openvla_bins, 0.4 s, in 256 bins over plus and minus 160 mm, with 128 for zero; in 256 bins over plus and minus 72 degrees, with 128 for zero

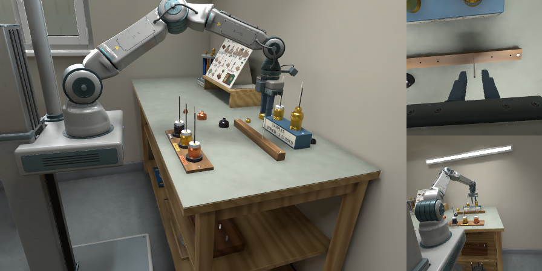R 230 -88 978, -2 92 39, 32 38 -87, 26. Base. Camera 432, 2 -92 -39

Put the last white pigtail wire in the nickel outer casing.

128 129 128 128 128 128 0 128 128 128
